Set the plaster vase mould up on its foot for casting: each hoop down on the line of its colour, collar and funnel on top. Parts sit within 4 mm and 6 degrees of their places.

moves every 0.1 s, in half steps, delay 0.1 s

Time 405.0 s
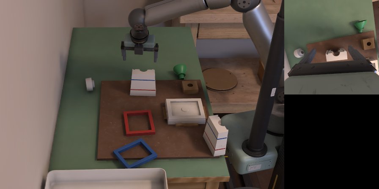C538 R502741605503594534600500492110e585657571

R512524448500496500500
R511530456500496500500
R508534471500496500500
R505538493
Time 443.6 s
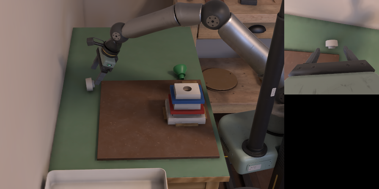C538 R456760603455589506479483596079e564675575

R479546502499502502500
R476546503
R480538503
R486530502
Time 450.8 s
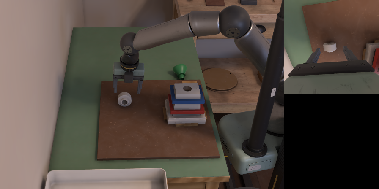C538 R490758577493600506600507503078e573665547

R498488520446496511500
R499492516454496509500
R499502509468498507500
R498508503480498503500
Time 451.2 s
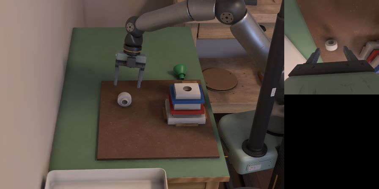C538 R489755581486594470599515501078e573665566

hold
R500504500497500500500
hold
hold
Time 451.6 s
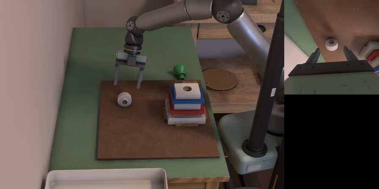C538 R489756581485590458599517501078e572666569

hold
R499518492
R495534482503500500500
R493542478
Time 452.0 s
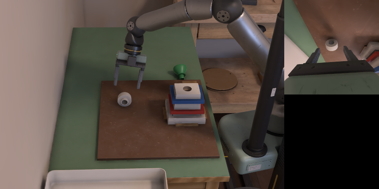C538 R489758581484589458598517500078e572667569

R493542478
R493540483
R495530487
R499516492
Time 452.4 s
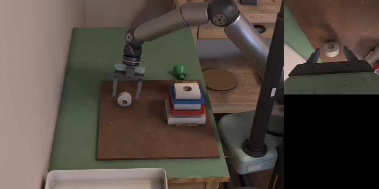C538 R487767576485590459599517500078e568669568

hold
hold
R500500500500500500460
R500500500500500500460
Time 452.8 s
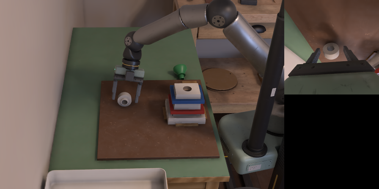C538 R487769575485590459599517500078e568670568

R500500500500500500460
R499500502500500500490
R499500502500500500490e497502493
R502500501500500500490
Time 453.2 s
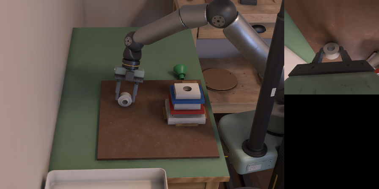C538 R487769575485590459599517500053e568670568

hold
R500500500
hold
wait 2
Re503498510
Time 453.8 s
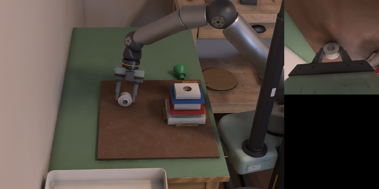C538 R487769575485590459599517501053e567670567

Re509496526
Re512496538
Re513498541
Re513498541
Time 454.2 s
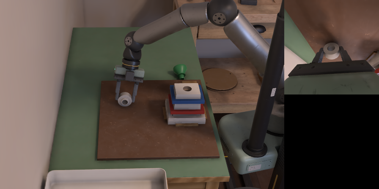C538 R487769575485590459599517501053e569670572

Re513500541
Re513502541
R500498500e514504536
R502482501e513496519
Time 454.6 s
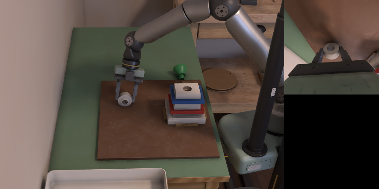C538 R487769575485590459599517501053e572670581

R506460499503500500500e518482495
R518434495513498499500
R535418493526498498500
R558416487539498496500
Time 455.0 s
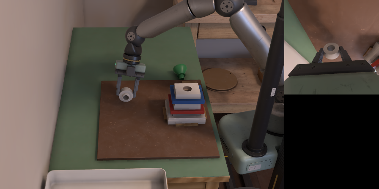C538 R489761575485592463599517502053e577665580

R575426484551498494500
R583440483557496496500
R585452484560496498500
R585462484560496498500
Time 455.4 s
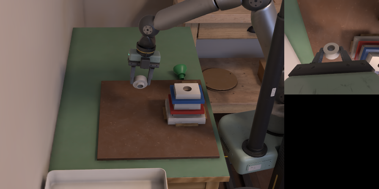C538 R504745572487599497599513509053e595651564

R583466483560494498500
R583468483562494499500
R583470483562494502500
R581474481561492504500
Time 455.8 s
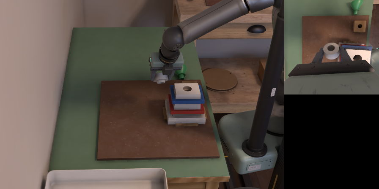C538 R520738569486593535598508517053e612645554

R580478480558492504500
R571492482554492506500
R560510484547492506500
R538522488529494503500
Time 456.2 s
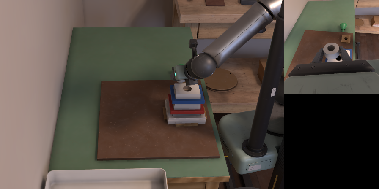C538 R540732565478564573596503526053e621644552

R516526494512498501500
R503520500
hold
hold
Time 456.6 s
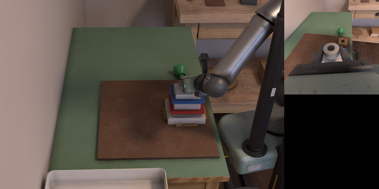C538 R545737563475553581596501529053e617644549

hold
hold
R500506500
R500512500
R500512500
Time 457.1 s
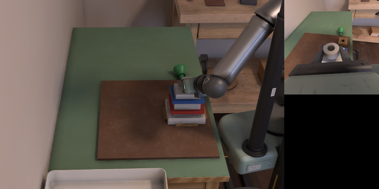C538 R545738563475553581596501529053e617644549

R499508502
R498506503
R499504504
R500502503503500502500
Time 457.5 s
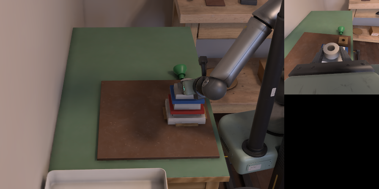C538 R544740564475553581596501529053e615645549

R499500502508500503500
R498500499512500504500
R501502498518500505500
R502504497520500507500
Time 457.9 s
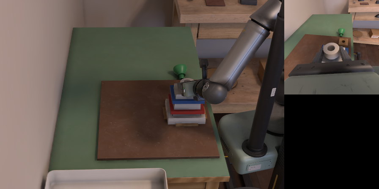C538 R544740564474549583596501529053e613645547

R501504496518500505500e461512490
R501506498510500502500
R500508500504500501500
R500506500
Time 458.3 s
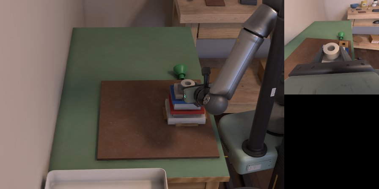C538 R545741563472537589596501529053e605648545

R500506500
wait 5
R500504500
R500502500497500500525
hold
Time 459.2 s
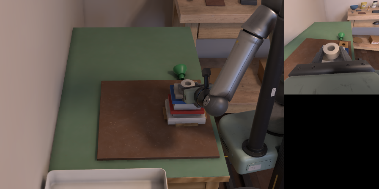C538 R545741563472535589596501529053e604648544

hold
hold
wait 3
Re492502511
Re486502520
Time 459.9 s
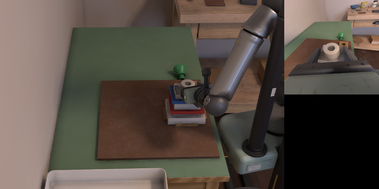C538 R545741563472536589596501530078e604648544

Re485502521
Re487504522
Re487504522
Re487504522
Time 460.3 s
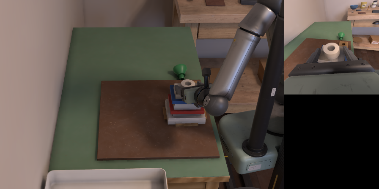C538 R545741563472536589596501529078e601649549

Re484506526
Re483506527
R501492496
R505478486
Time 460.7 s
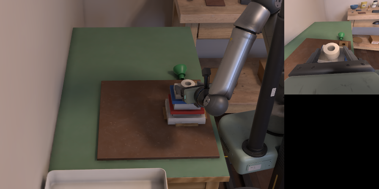C538 R545741563472536589596501529078e598650554

R509456477496500499500
R514436473491500499500
R514444480493502500500e571482496
R507474490e523494509
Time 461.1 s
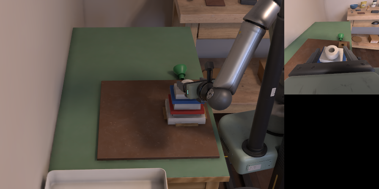C538 R547732559472539588596502529078e609646553

R498498499498500499500e491502516
Re482502522
Re480504525
Re476508527
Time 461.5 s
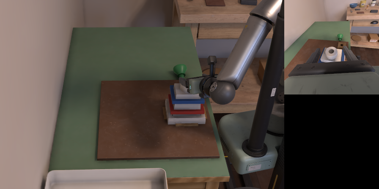C538 R548729558473541587596502529078e611645556

Re474510530
Re470512535
Re465514539
R501496506494500501500e490506535
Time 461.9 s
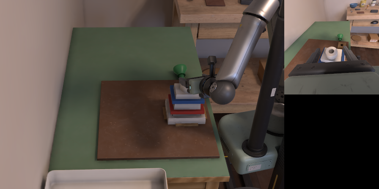C538 R548729558473541587596502529078e605647563

R504492515490500500500e531492522
R508488520486500500500e567482503
R506490516486500500500e579480485
R507492515487500498500e551490507
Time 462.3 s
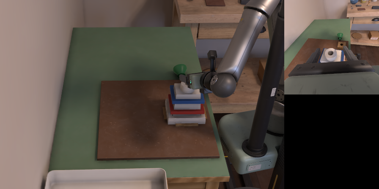C538 R548727560473547584596504529078e611646568

R506496523482500497500e524504556
R503508551472500498500e518522617
R505522572466500500500e521544659
R502534587458498500500e531566676
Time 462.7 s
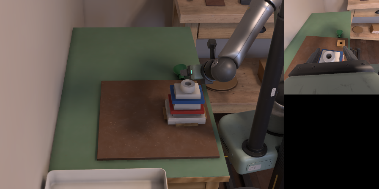C538 R549727567473560576596507528078e618647580

R502542594457498499503e550582669
R503546597457496499500e567598652
R503548597457496499500e579608631
R503546597457496499500e582614609
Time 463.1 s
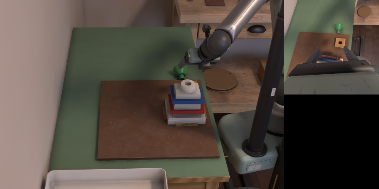C538 R550736587473581552595515527081e629665617

R501544596457494499500e582620592
R502544594458492500500e574620572
R502544594458492500500e566618556
R501542589461492500500e551610543
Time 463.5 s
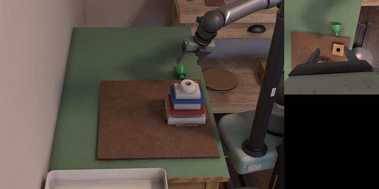C538 R550746608472594521594523525081e646691638

R499538585463492501500e531600532
R499536575466492500500e520586524
R501534564471492499500e509574519
R499530546480494501500
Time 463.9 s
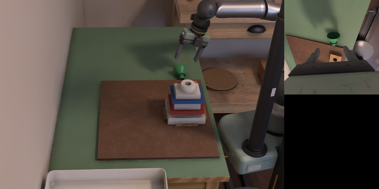C538 R550754627472595491593530523081e654714646

R496524527487498501500
R496516512
hold
R500500500500500500500
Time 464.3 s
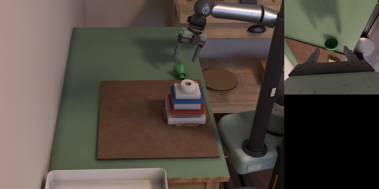C538 R549760634472594479592532522081e654722648

hold
hold
R500502500
R495516497500498500500
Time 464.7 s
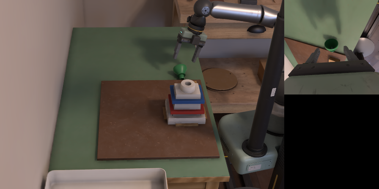C538 R549760634472594479592532522081e654722648

R490530493498498499500
R487540491e488524506
R486544488
R488540489
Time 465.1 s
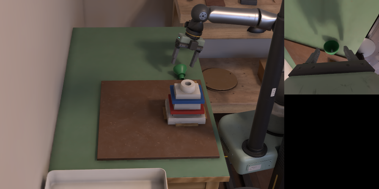C538 R547767633473594478592532522081e653725649

R492528494499500502500
R497514498
R498504499
hold
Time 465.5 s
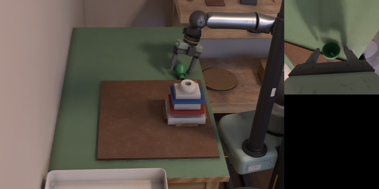C538 R545772631472593478592533522081e651728649

R500500500500500500497
hold
R500500500500500500497
hold
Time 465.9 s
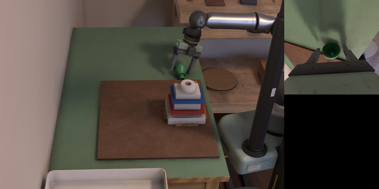C538 R545772631472593478592533522074e651728649

R500500500500500500497
hold
R500500500500500500497
hold
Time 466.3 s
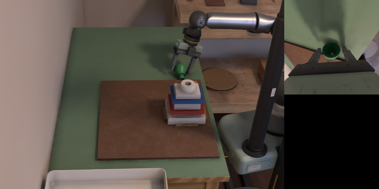C538 R545772631472593478592533522068e651728649

R500500500500500500497
hold
R500500500500500500497
hold
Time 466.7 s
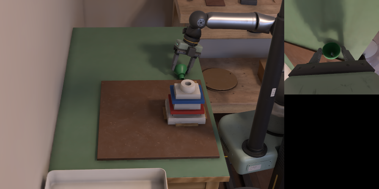C538 R545772631472593478592533522062e651728649

R500500500500500500497
hold
R500500500500500500497
hold
R500500500500500500497
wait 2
R502500501500500500497
hold
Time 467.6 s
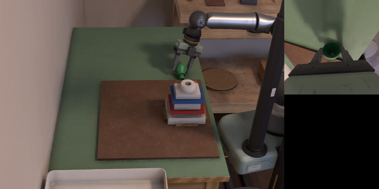C538 R545772631472593478592533522058e651728649

R500500500
hold
R500490497503498500500
R499472494503494500500e493486500
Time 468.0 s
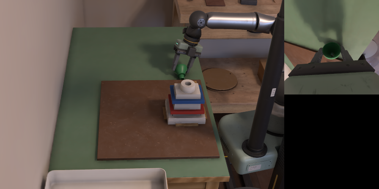C538 R545772631472593478592533522058e651728649

R500456483510484500500e488476499
R500446468517470500500e484464499
R501444457522460503500e481460496
R501450454524456504500e483464496
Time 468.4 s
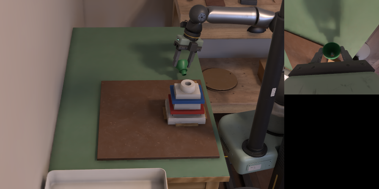C538 R545762626475595483586530541058e649722649

R499454453524454507500e483470496
R496458453525454510500e485478497
R499460453522454513500e490484498
R497462452520454514500e493492500
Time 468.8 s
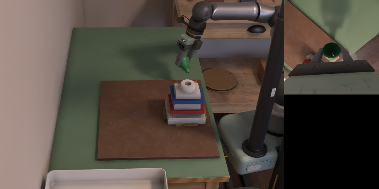C538 R545752616473596492564524573058e645715648

R496464451520454517500e494498501
R494464449518454520500e494504501
R494462449515452520500e495510504
R494464449512452521500e493520507
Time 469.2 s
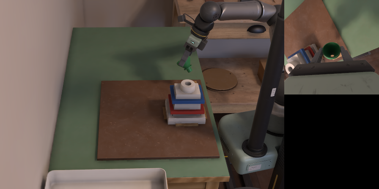C538 R545743605462592495531518593058e644714648

R495464448510452524500e493528507
R496464446509452526500e490534508
R496462443506452526500e484538509
R496462443503450527500e477544508
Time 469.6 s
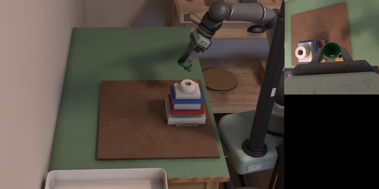C538 R544735593449585485492513599058e642720649

R496462443500450527500e471552509
R497464442497450525500e464556509
R499466443494450525500e459558506
R499468443492450526500e459556503
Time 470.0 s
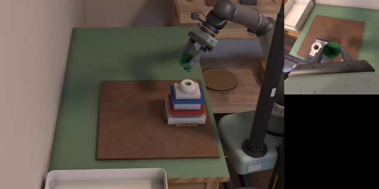C538 R543727580443574464453507588058e636730651

R500472441490450525500e472540502
R503476441488448524500e478526499
R505484445487452522500e477532498
R504498452485458518500e476534496
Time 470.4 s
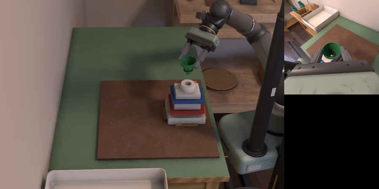C538 R544721567450559437423502563058e629739652

R502510465489470512500e487530498
R503522482494484505500e501522498
R502522494498494503500e513508499
R501512498
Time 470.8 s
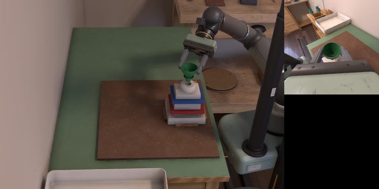C538 R544724561459551424412499547058e626746651

R500502500500500500500
hold
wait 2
R500504500
R502508501
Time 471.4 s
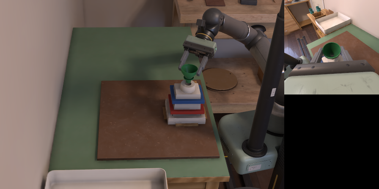C538 R544724561459551424412499547058e628746651

R502510501501500498500
R502510501
R500510500
R500510500
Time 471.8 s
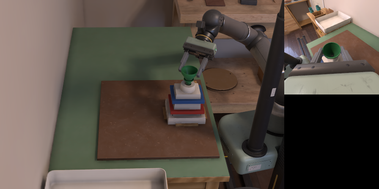C538 R545726561459551424412499547058e628747651

R500510500
R500510500
R500510500
R500510500
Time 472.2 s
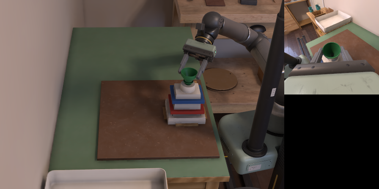C538 R545729561459551424412499547058e629748651

R500510500
R500510500e507500500
R500508500e513494502
R500500500e502500501
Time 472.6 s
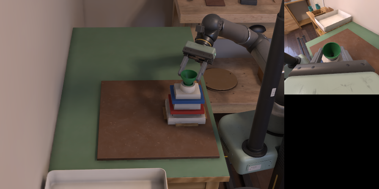C538 R545731561459551424412499547058e630749651

Re493506500
hold
hold
hold
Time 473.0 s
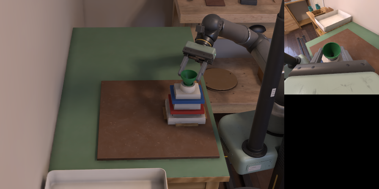C538 R545731561459551424412499547058e630749651

hold
hold
R498500499500500500524
hold
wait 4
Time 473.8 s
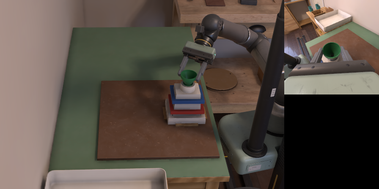C538 R544731561459551424412499547058e629749651

hold
hold
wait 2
R507490515
R517478531501500498500
